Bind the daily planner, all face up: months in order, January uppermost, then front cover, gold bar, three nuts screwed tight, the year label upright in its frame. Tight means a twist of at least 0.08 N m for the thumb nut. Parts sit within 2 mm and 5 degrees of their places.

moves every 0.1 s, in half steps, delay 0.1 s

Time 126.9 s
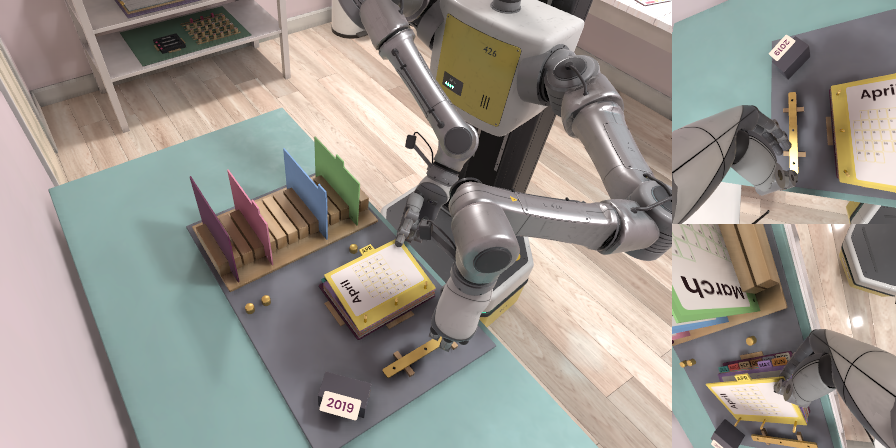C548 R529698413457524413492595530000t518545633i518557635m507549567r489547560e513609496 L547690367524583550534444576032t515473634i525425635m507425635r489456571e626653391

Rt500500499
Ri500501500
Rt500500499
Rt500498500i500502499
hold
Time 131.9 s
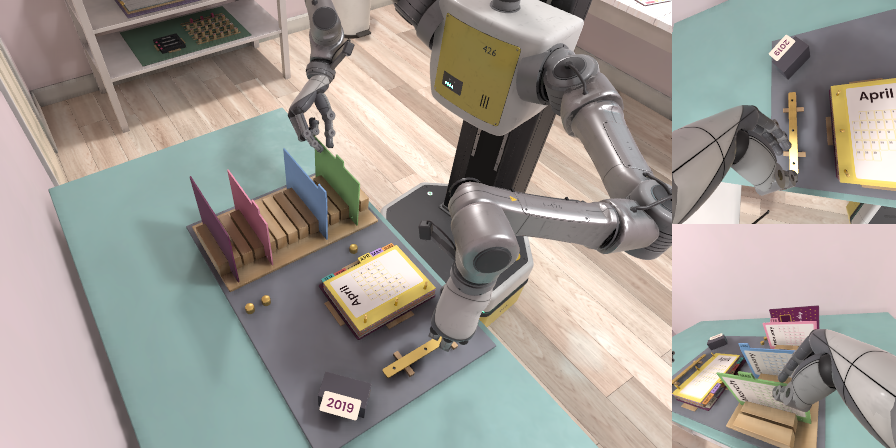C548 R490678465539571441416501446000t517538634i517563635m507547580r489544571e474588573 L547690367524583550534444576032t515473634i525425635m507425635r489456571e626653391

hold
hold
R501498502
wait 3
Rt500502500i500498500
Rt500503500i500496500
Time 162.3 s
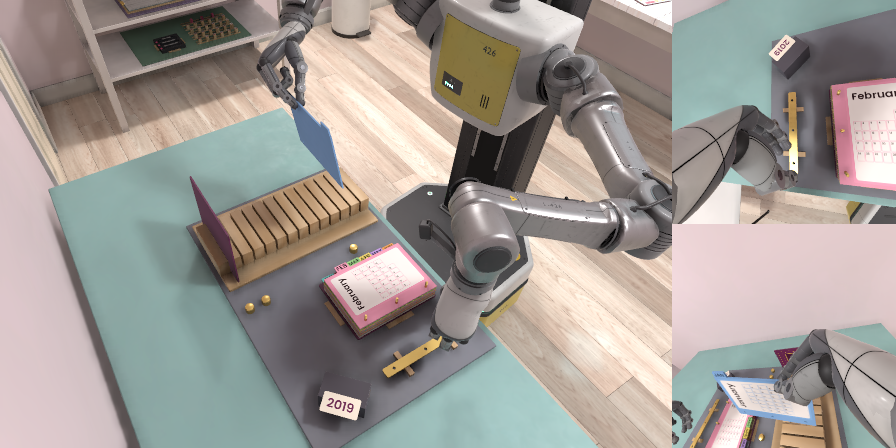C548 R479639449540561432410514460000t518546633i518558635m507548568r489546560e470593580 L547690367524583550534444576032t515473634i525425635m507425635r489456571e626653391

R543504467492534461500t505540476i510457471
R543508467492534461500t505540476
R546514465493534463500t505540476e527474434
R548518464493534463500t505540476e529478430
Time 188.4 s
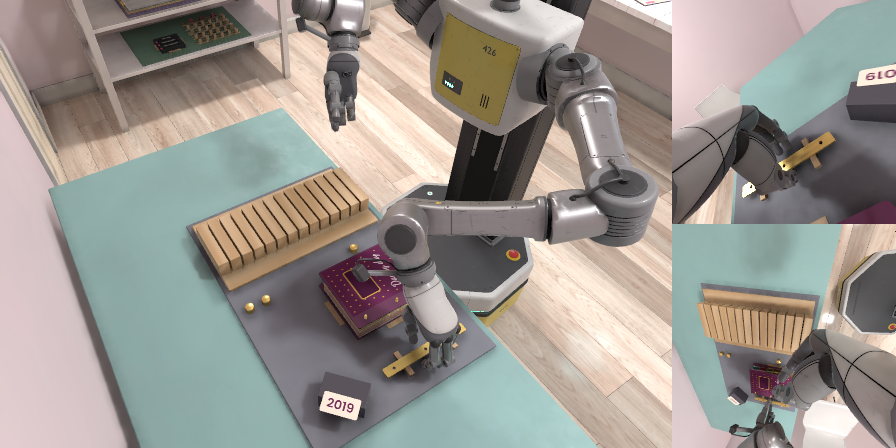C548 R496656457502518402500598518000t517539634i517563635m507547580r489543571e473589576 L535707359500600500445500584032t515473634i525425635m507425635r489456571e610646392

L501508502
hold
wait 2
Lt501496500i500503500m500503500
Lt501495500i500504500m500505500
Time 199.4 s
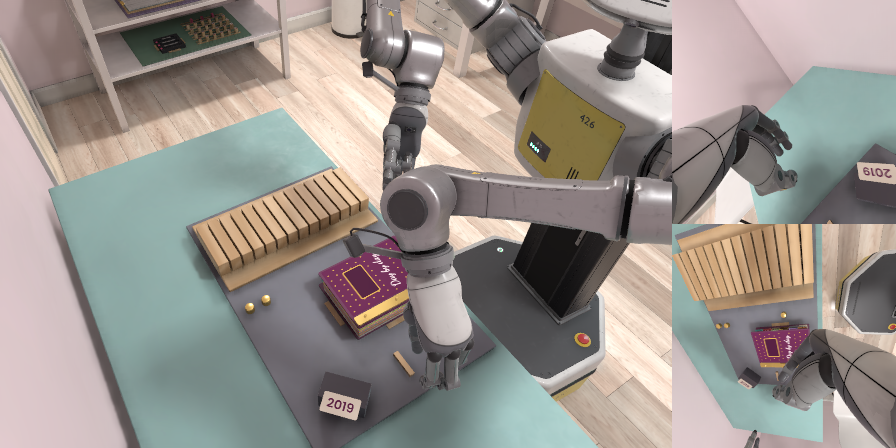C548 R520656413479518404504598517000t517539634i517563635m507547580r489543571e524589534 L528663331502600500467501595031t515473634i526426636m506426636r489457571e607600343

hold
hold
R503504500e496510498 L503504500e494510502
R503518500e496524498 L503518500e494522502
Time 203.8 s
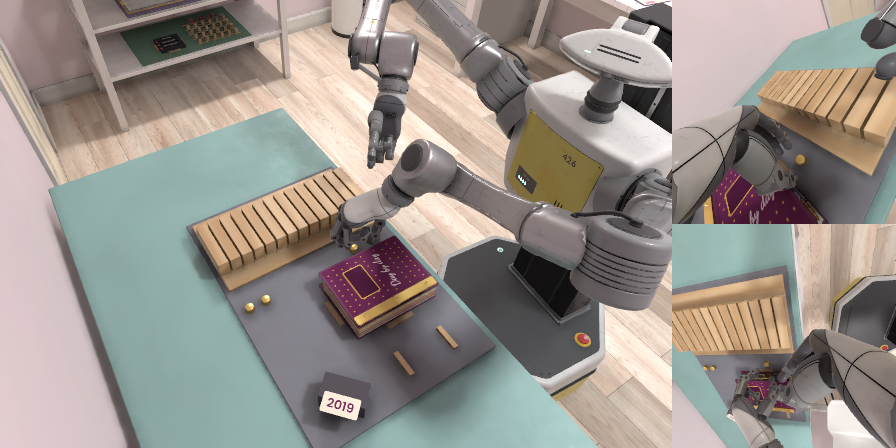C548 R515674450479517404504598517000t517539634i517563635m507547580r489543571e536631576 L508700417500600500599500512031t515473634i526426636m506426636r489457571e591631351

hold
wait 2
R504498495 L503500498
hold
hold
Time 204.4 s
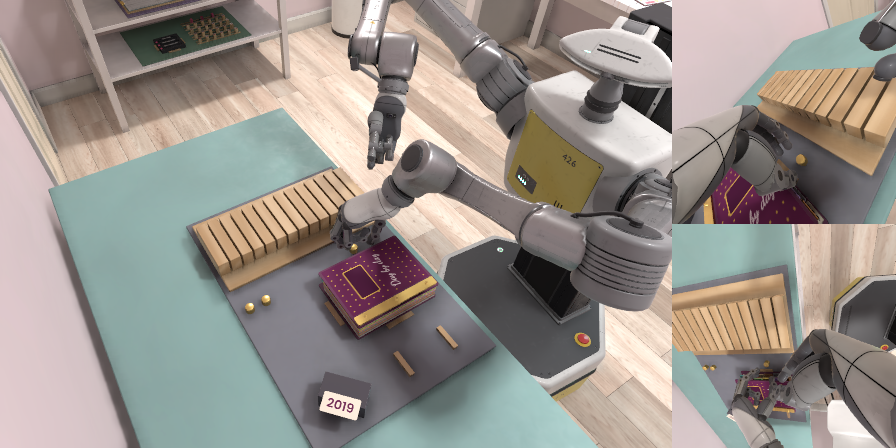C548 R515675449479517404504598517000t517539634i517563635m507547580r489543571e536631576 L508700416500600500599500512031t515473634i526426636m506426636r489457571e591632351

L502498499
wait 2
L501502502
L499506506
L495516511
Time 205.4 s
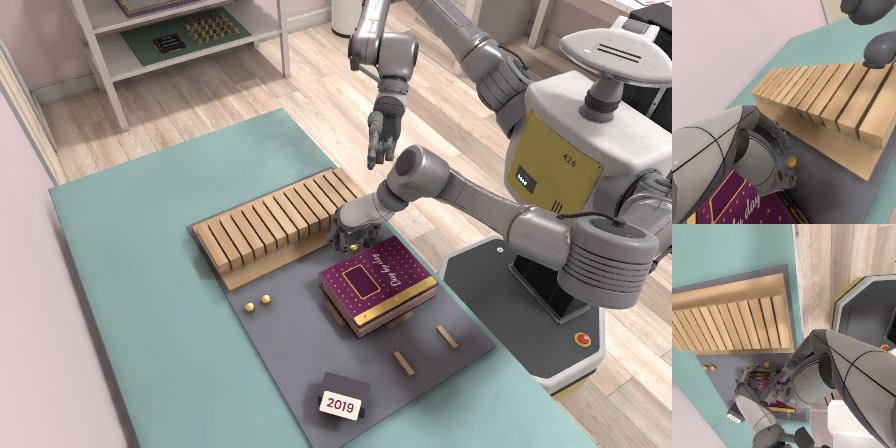C548 R515675449479517404504598517000t517539634i517563635m507547580r489543571e536630576 L506705419500600500599500512031t515473634i526426636m506426636r489457571e587634353

L503516500
hold
hold
Lt500501500i500501500m500501500
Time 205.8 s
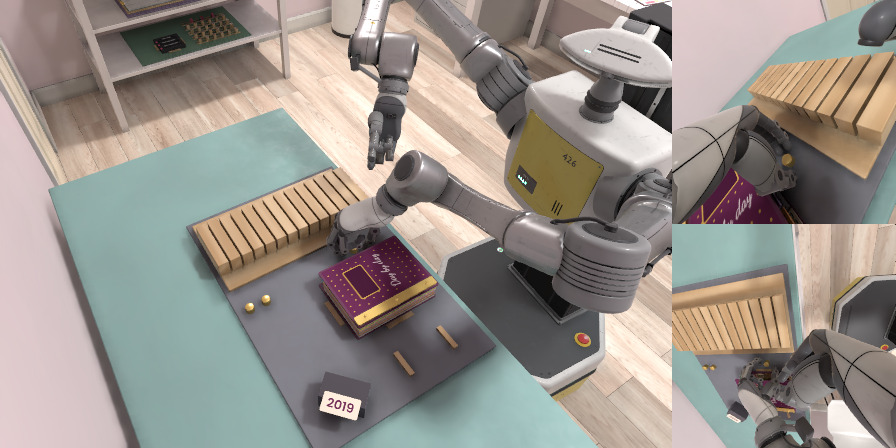C548 R515674449479517404504598517000t517539634i517563635m507547580r489543571e536630576 L507708419500600500599500512031t515473634i526426635m506426636r489457571e586636353

L502500499t500497501i500505500m500505500
hold
Lt501495500i500506500m500506500
Lt501493500i500506500m500506500
Li500506500m500506500
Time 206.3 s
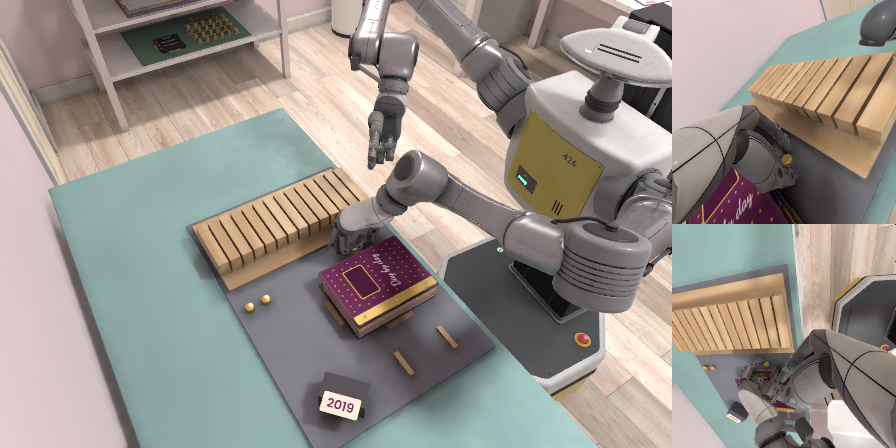C548 R515674449479517404504598517000t517539634i517563635m507547580r489543571e536630576 L507708419500600500599500512023t515471635i526432636m506432636r489457571e586636353

R502498499 L502502499t501493500i500506500m500506500
Lt502491499i500506500m500506500
Lt502490499i499506500m500506500
Lt502489499i499506500m500506500
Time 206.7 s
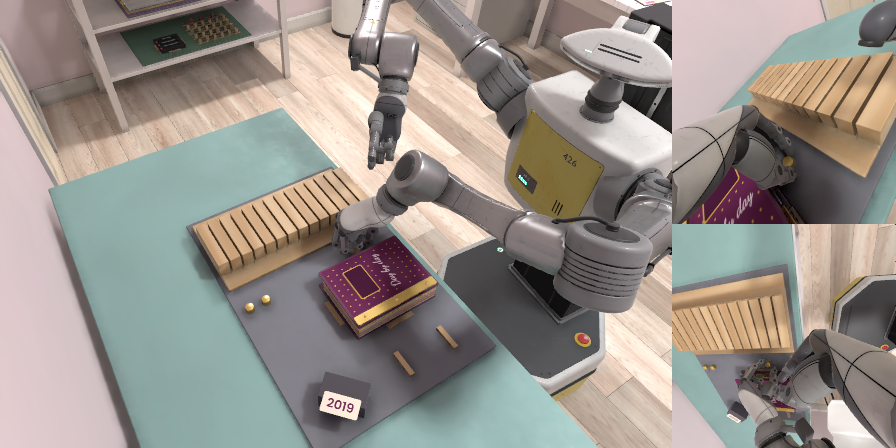C548 R515674449479517404504598517000t517539634i517563635m507547580r489543571e536630576 L507708419501600500599499512013t515469636i526440636m506440636r489457571e586636353

Lt501492498i499502499m500502499
Lt502487496i499503498m500502497r500500499
Lt502483495i499504498m500504497r500500497
Lt502481495i499505498
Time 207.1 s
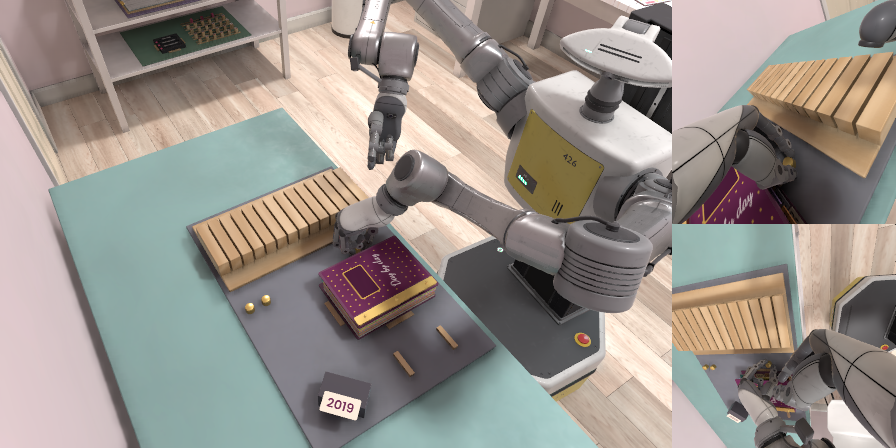C548 R515674449479517404504598517000t517539634i517563635m507547580r489543571e536630576 L507708419501600500599499512010t515468635i525441636m507442635r489457570e586636353

Lt502483496i499506498m500505498r500500497
L500494500t502484496r500500497
L500486500t501484495r500500497
L501462494501494502500t501485495i498507497m499506497r500500497
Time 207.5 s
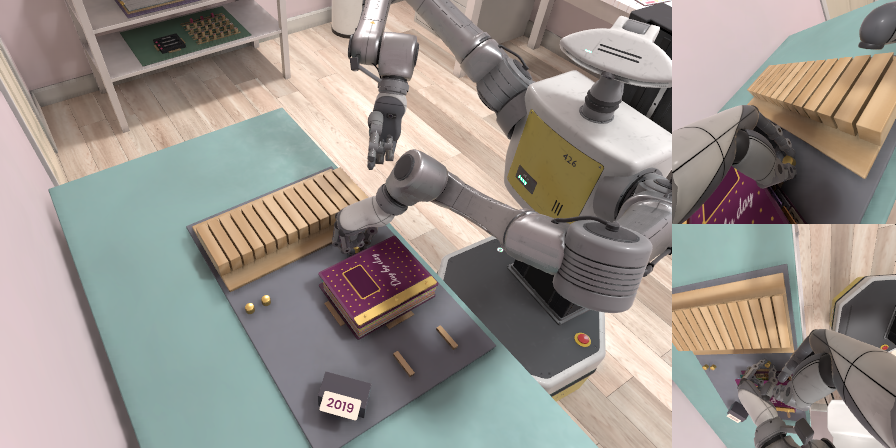C548 R515675449479517404504598517000t517539634i517563635m507547580r489543571e536630576 L507707419501600500599499512009t516466635i526441636m507441635r489457566e586636353

L505436487501484502500t501486496r500499497
L511426467498464501500t501486496r500499497e524450513
L517430444498444501500t501486496r500499497e526446516
L522450420500426500500t501486496r500499498e525456511
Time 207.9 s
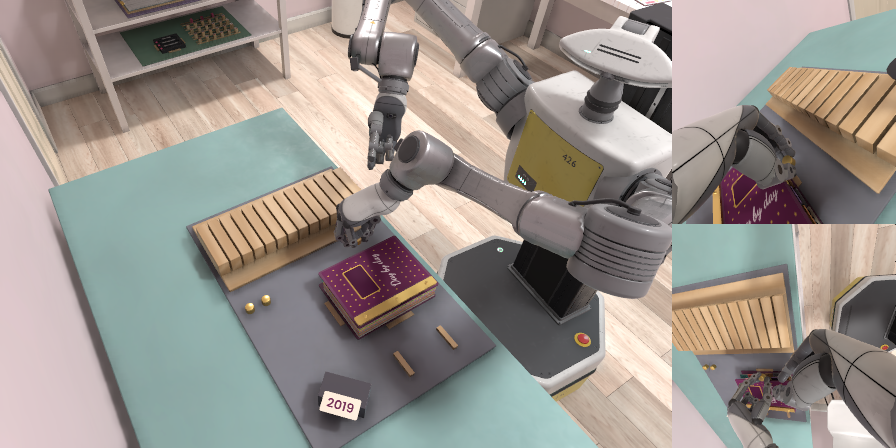C548 R515674449479517404504598517000t517539634i517563635m507547580r489543571e536630576 L508695414500600500595500531008t516465635i526441636m506441635r489456562e590629354

L527472400499414498500t501486496r500499499e520468508
L530486390499410498500t501486496r500498499e511478509
L531490392499406498500t500486496e505482511
L540492418497406500500t500486496e495482521
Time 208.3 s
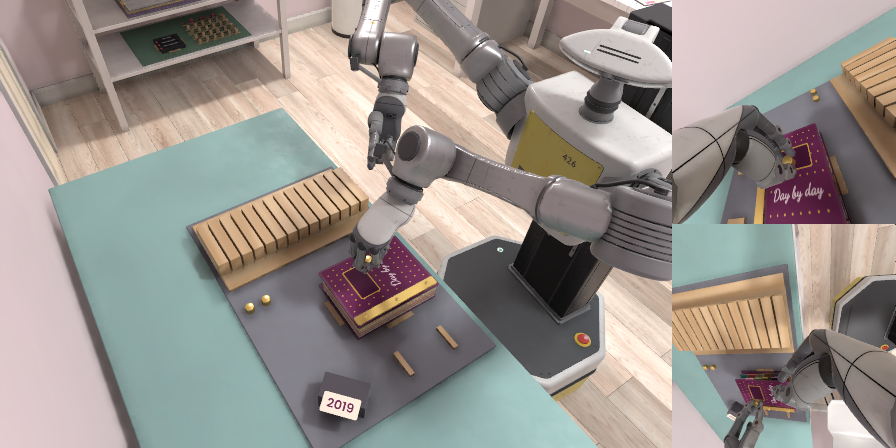C548 R515674449479517404504598517000t517539634i517563635m507547580r489543571e536631576 L513690393499600502560499580008t516465635i526441636m506441635r489454560e595621355

L552496448496406498500t500486496e485482530
R504500492 L560500481498406497500t500486496e480478541
R505504479 L567502508498408497500t500486496e484452570
R507508455 L573502519498408497500t500486496e492428599
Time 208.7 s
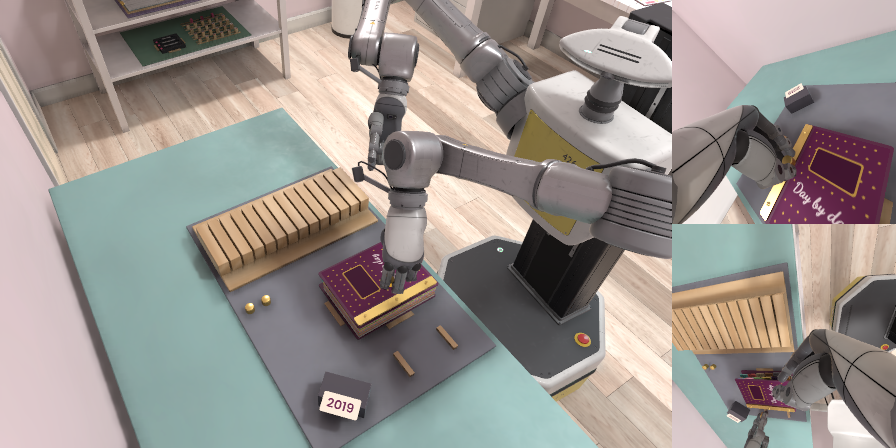C548 R515675448479517404504598517000t517539634i517563635m507547580r489543571e535630575 L524689385499600501495499600008t516465635i526441636m506441635r489453560e595617360

R511512433 L573502524498408497500t500486496e501422615
R513516415e462454399 L566504520499416498500t500486496e499442602
R514520406 L552510514500432497500t500486496e498462583
R514520402 L535514507500456497500t499486496e494478563
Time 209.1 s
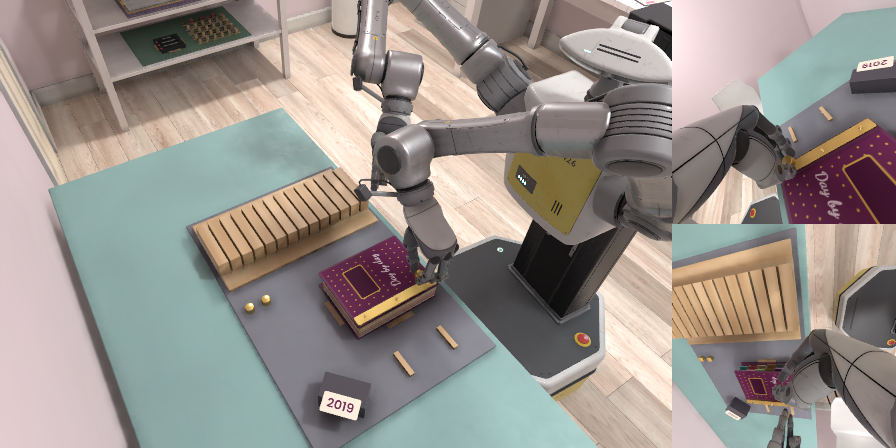C548 R516678433479517404504598517000t517539634i517563635m507547580r489543571e529623560 L537691389499600500438499578008t516465635i526441636m506441635r489453560e595602380

R515522404 L518512504499480498500t499486496e491492539
R513524412 L507508503499494498500t499486496e490500517
R509528423 Lt499486496e492504506
R504532440 Lt499486496
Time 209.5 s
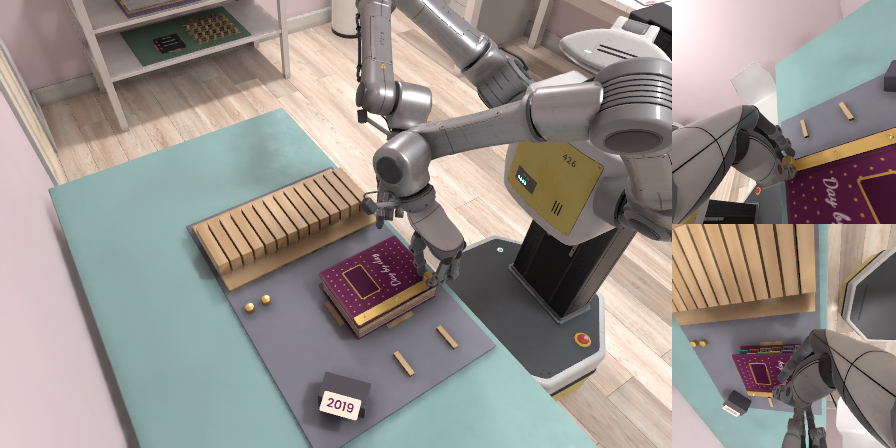C548 R519683414479518404504598517000t517539634i517563635m507547580r489543571e524615536 L541693390500600500427500568008t516465635i526441636m506441635r489453560e595598389

R500534456 Lt499487496
R499530471 Lt499487496
R499526481 Lt499486496
R500518490 Lt499486496
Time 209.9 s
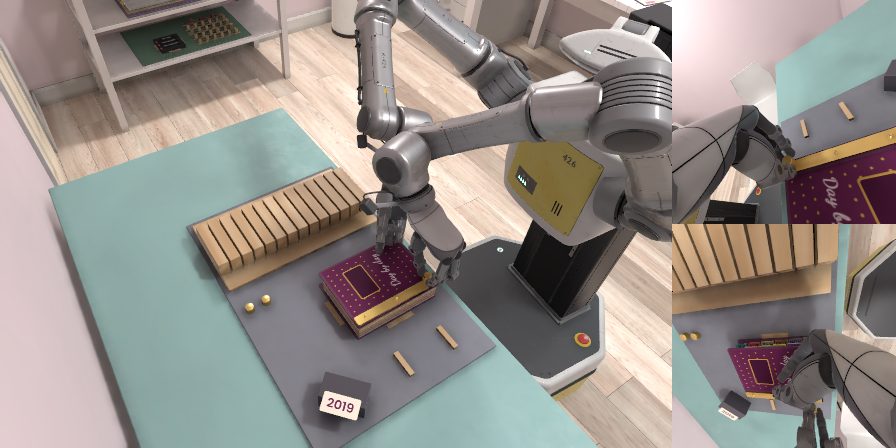C548 R518690405479517404504598517000t517539634i517563635m507547580r489543571e522615522 L541693390500600500427500568008t516465635i526441636m506441635r489453560e595598389

R501512494 Lt499486496
R500506497 Lt498486496
R500506497 Lt498486496
Rm500502501 Lt498487496
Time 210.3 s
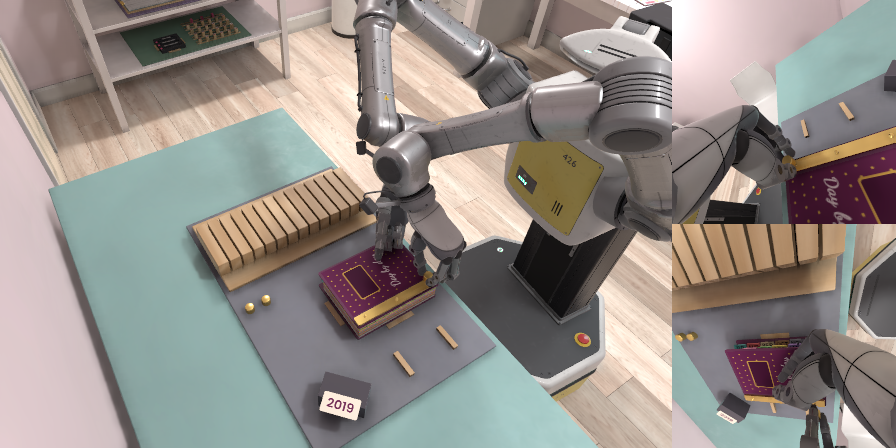C548 R518692404479518404504598517000t517539634i517563635m507546579r489543571e521616519 L541693390500600500427500568008t516465635i526441636m506441635r489453560e595598389

Lt498487496
L502498499t498487496
Rm500502503 Lt498486496
Lt498486496
Rm499502503 Lt498486496
Rm499503503 L502500499t498487496
Rm499503504 L502504499t498487496
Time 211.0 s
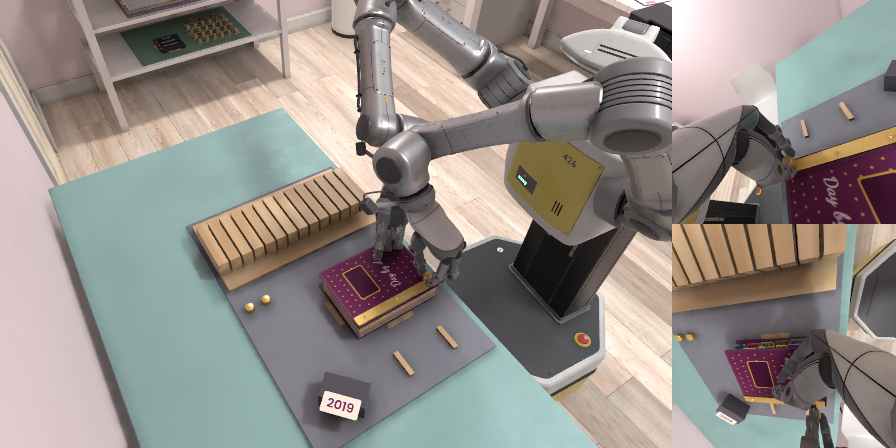C548 R518693403479518404504598517000t517539634i517563635m507546579r489543571e521616519 L541693390500600500427500568008t516465635i526441636m506442635r489453560e595599389

L502508499t497487497
Rm500503504 L502508499t497486497
L502508499t497486496m500505498
Rm500504503 L502508499t497486496e493504507
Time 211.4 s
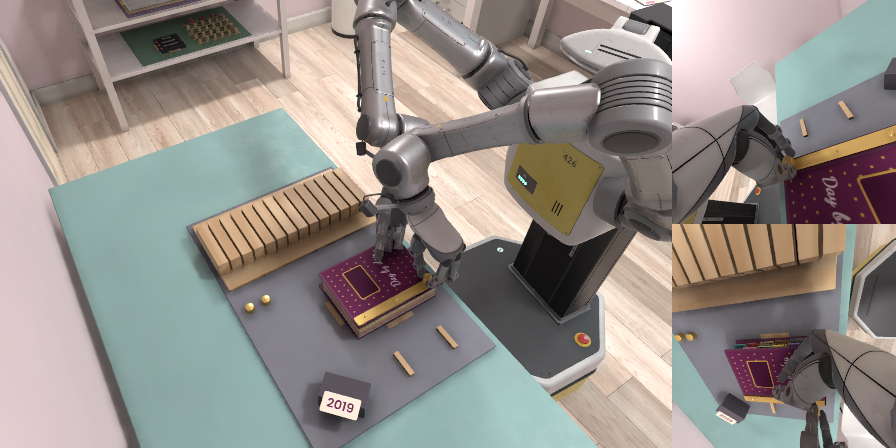C548 R518693403479518404504598518000t517539634i517563635m506546580r489543571e521616519 L541695390500600500427500568008t516466635i526441635m506442635r489453560e594599389

L502506499t497486496e493502507
L500504500t497486496e495502503
L502502499t497487496
Rm499503504 Lt497487496
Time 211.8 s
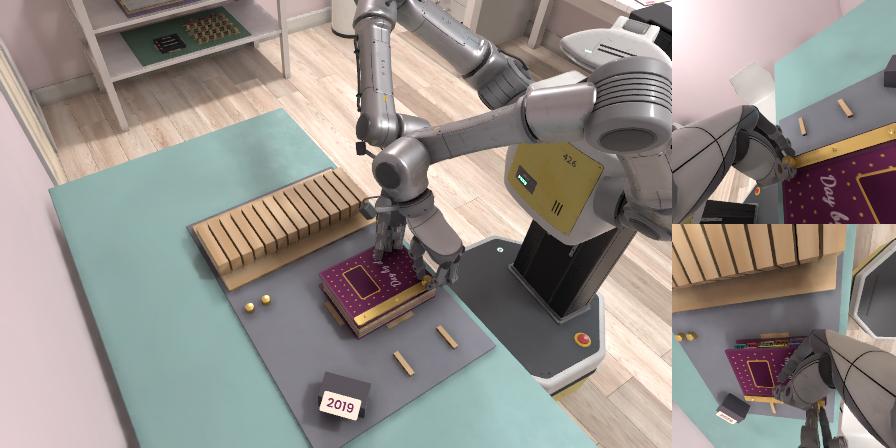C548 R518692403479518404504598517000t517539634i517563635m507547580r489543571e521616519 L541696390500600500427500568008t516465635i526441635m507441635r489453560e594599390

Lt497487496
Lt497487496
Rm500504504 Lt497486496
Lt496486496
Lt496486496
Lt496486496
Lt496486496
Lt496486496
L502500499500504500500t496486496
L502500499500522500500t496486496
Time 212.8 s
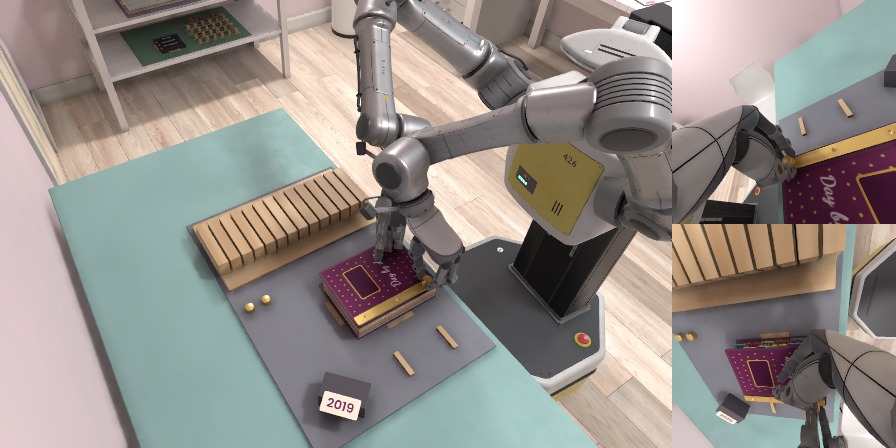C548 R518692403479518404504598518000t517539634i517563635m507547580r489543571e521616519 L541696390500600500427500569008t516466635i526441635m507442635r489453560e594599390

L502500499500548500500t496486496
L499500498500578500500t496486496
L499500498501602502500t496486496
L499500498501614502500t496486496e559484445
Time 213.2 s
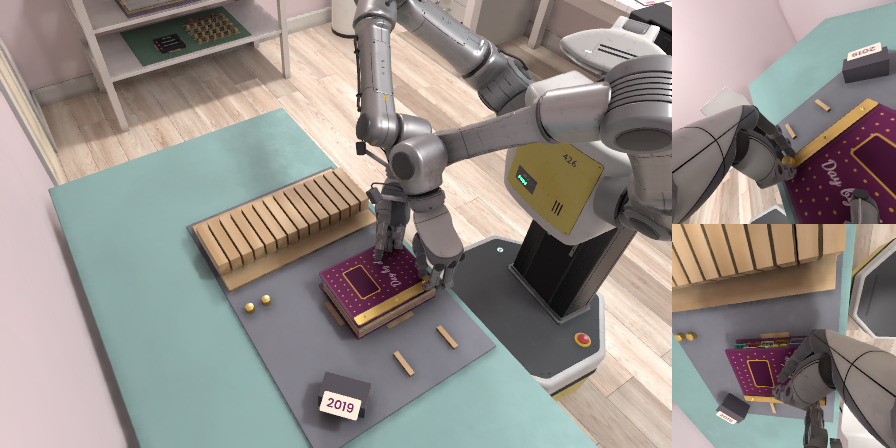C548 R518692403479518404505598518000t517539634i517563635m507547580r489543571e521616519 L540696390500600500463501593008t516465635i526441635m506441635r489453560e598597388

L498500501501616502500t496486496
Rm500503503 L498500501500614500500t496486496
L500500503501614502500t496487496
L498500504501612502500t496487496e575538388
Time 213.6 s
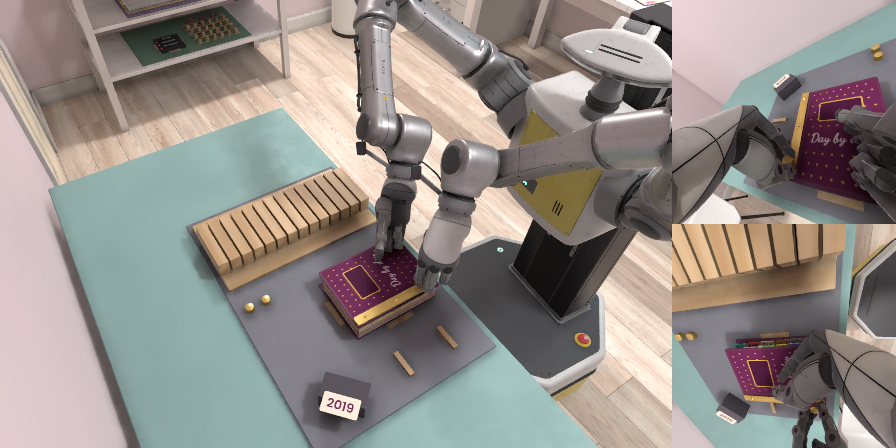C548 R518692403479518404504598518000t517539634i517563635m507547580r489543571e521616519 L540696390501600499545500589008t516465635i526441635m506441635r489453560e611596373

L499500506503612500500t496487496
L501500504503608500500t496487496m500506497e574556401
L501500504504602502500t496487496m500505497
L502500506504594502500t496487496e550552435
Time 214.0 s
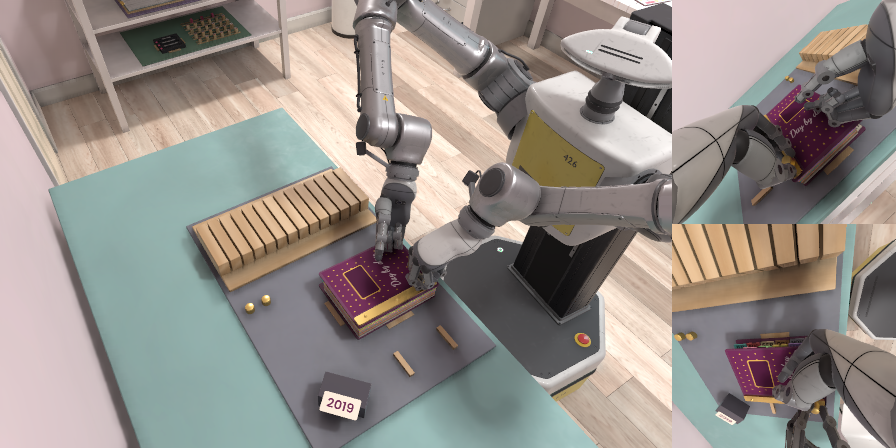C548 R518692403479519404504598518000t517539634i517563635m507547580r489543571e521616519 L540696390501600499596499528008t516465635i526441635m507441635r489453560e627605351

L501500504503588500500t496487496m500505498
L501500504503580500500t496487496e518530470
L501500504503574500500t496487496m500506498e504538468
L502500503502572499500t496487496i499506498e490562455
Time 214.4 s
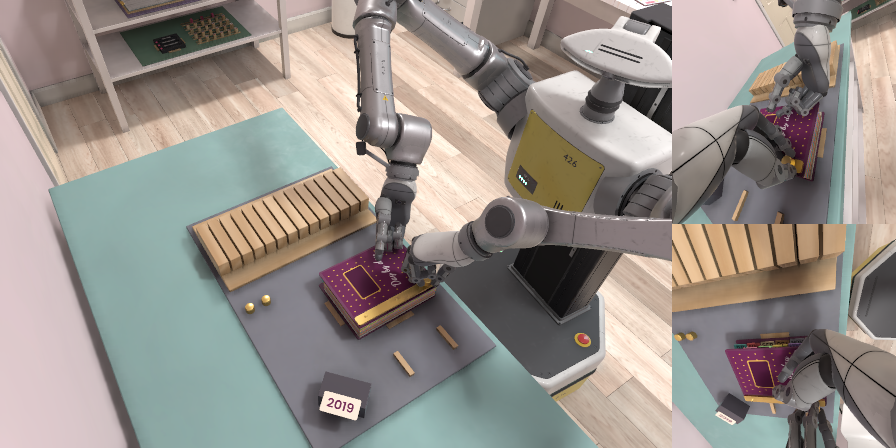C548 R518692403479519404504598518000t517539634i517563635m507547580r489543571e521616519 L540696390500600499594500466008t516466635i526442635m507441635r489453560e635612341

L502500503502574499500t496486496e477574455
L502500503500582497500t497486496
Rm499504503 L503500505500590497500t497486496
L505500504500598497500t496486496
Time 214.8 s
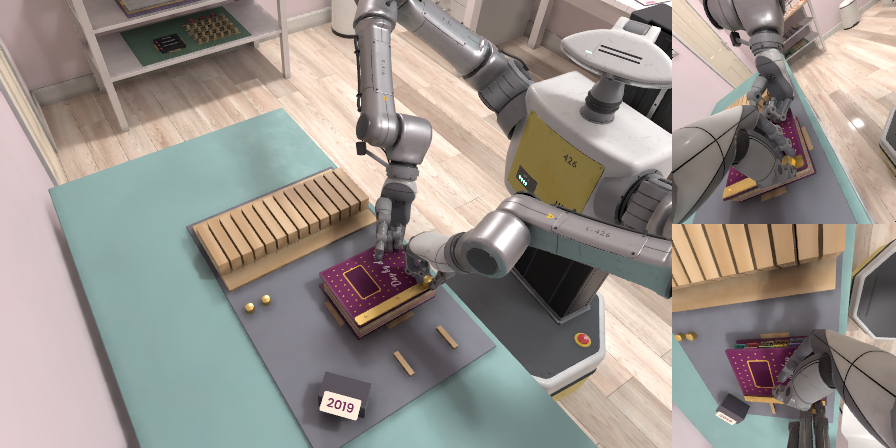C548 R518692403479519404504598518000t517539634i517563635m507547580r489543571e521616519 L540696391499600499560499420008t516466635i526441635m507441635r489453560e631626333

L505500504500606497500t497486496e413558498
L505500504500610497500t496487496
L505500504500612497500t496487496e397540527
Rm500503504 L506500501499600496500t497486496
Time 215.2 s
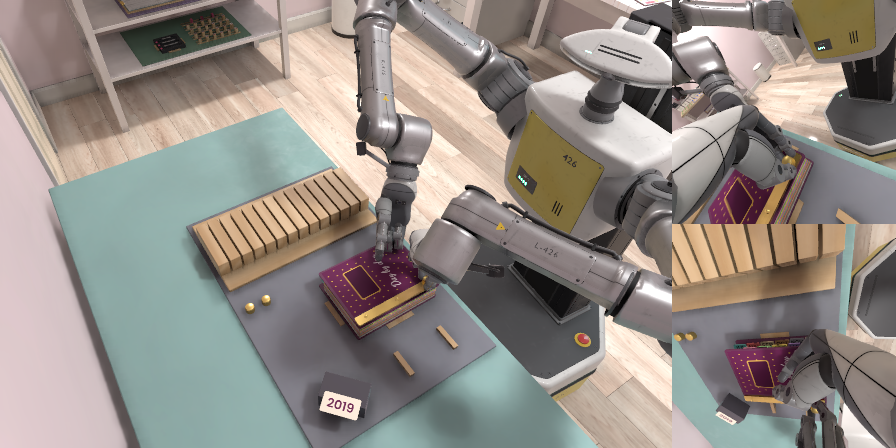C548 R518692403479519404505598518000t517539634i517563635m506547580r489543571e521616519 L540696391498600500487500401008t516466635i526442635m507441636r489453560e616638331

L504500502499582496500t497486496
L503500500498550497500t497486496e451510525
Lt497486496
Lt497486496
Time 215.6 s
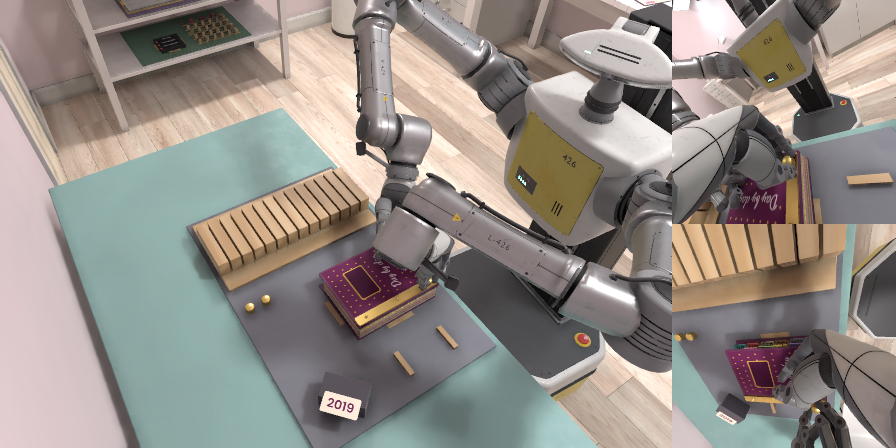C548 R518692403479518404505598518000t517539634i517563635m507547580r489543571e521616519 L541696391499600501441500419008t516466635i526442635m507442635r489453560e601643337

L503500500499500498500t497485496
Lt497486496
Lt497485496
Lt497488497i499504499m500504498
L503500500499496498500t499495499i499502499m500502499
L501498502499490498500t500501500i500499500m500499500
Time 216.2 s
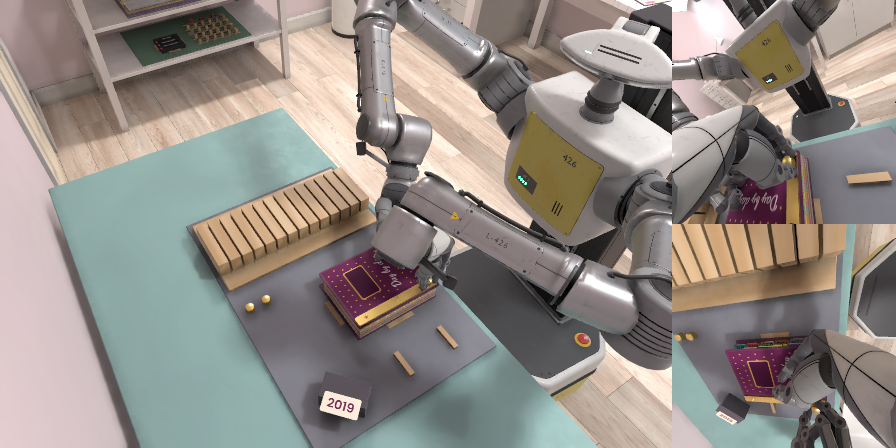C548 R518692403479518404505598518000t517539634i517563635m507547580r489543571e521616519 L541696391500600501441500419009t516466635i526442635m507442635r489453560e601643337

L500498500500474500500
L500500500498456501500i500499500m500499500
L502500499498428501500t500500499i500499500m500499500e559482475
L500498500500402500500t500502500i500498500m500498500
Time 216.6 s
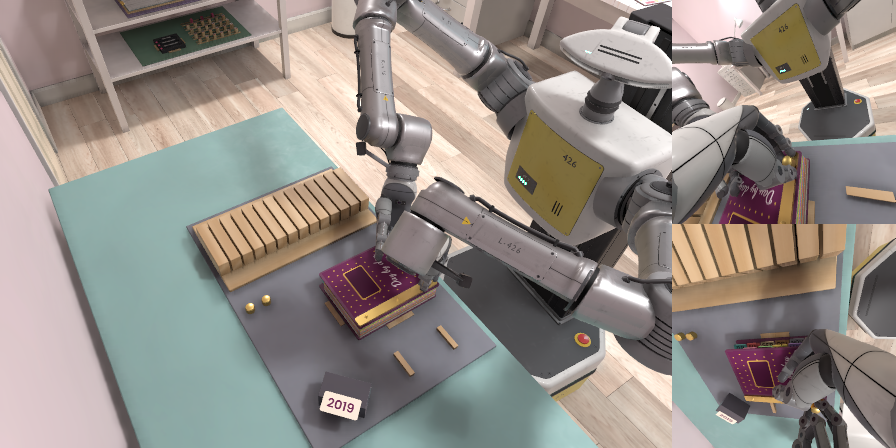C548 R518692403479518404504598518000t517539634i517563635m507547580r489543571e521616519 L541696391500600500462500407012t515468635i526440636m507440636r489453560e605642335

L500496500501390502500t499505499i500492499m500493499r500501502e593464475
L500498500501390502500t499506500i500488500m500487499r500502506e592452488
L500496500501394502500t500503499i500491500r500503507
L500496500500402503500t500499499m500495500r500502507e569438514
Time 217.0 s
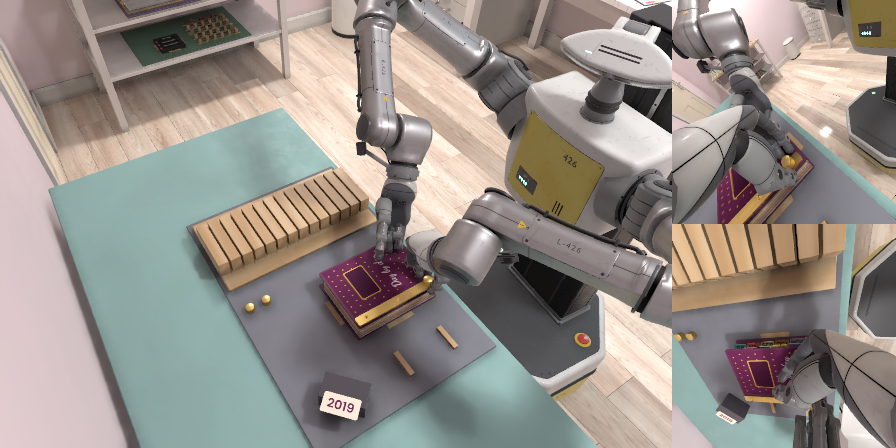C548 R518692403479518404504598518000t517539634i517563635m507547580r489543571e521616519 L540696391501600499539499408028t515473635i526430635m507429635r489455564e623634331

L500498500500410503500t500497500i499499500m500501500r500501505
L500498503501416504500
L501498502501420504500r500500502
L502496503501424502500t500499500
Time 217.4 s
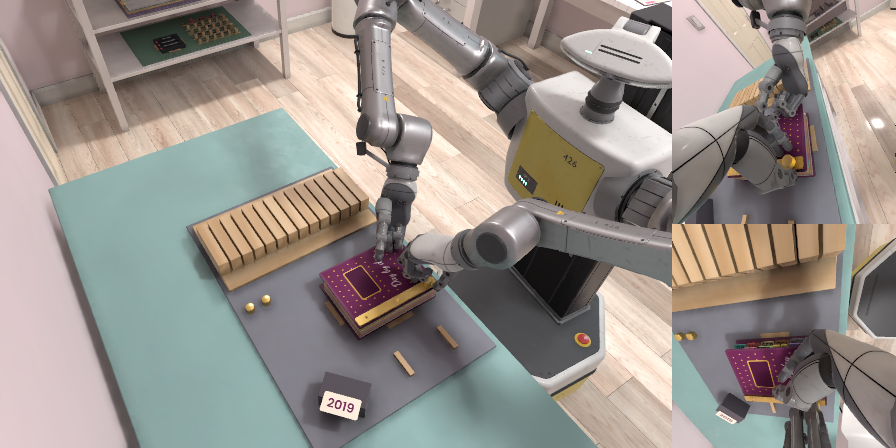C548 R518692403479518404504598518000t517539634i517563635m507547580r489543571e521616519 L540696390501600500587499450027t515471634i525428635m507428635r489457570e634621335

L502498503501422502500
L498498501500416503500e473484517
L498498501498410501500
L498498501498404501500
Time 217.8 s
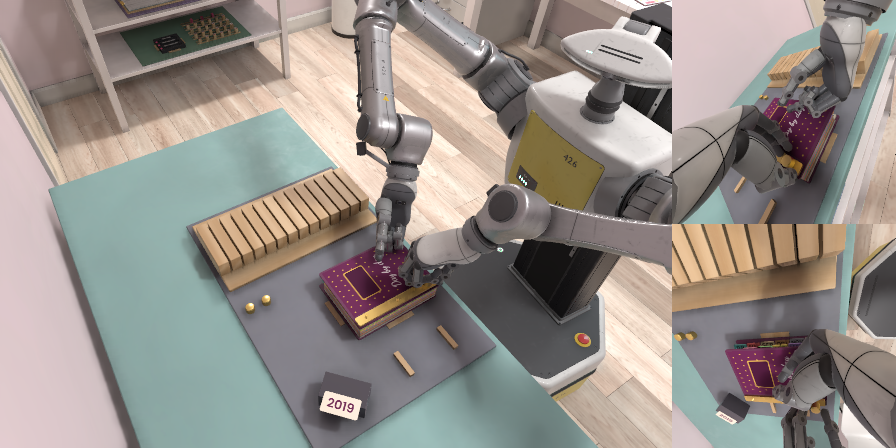C548 R518692403479518404504598518000t517539634i517563635m507547580r489543571e521616519 L540696390500600501600499507026t515471634i525428635m507428635r489457571e633617338

Rm499503503 L500500500498396501500e425450571
L500498500497390500500
L501498502496388498500
L501498502496386498500e413456609
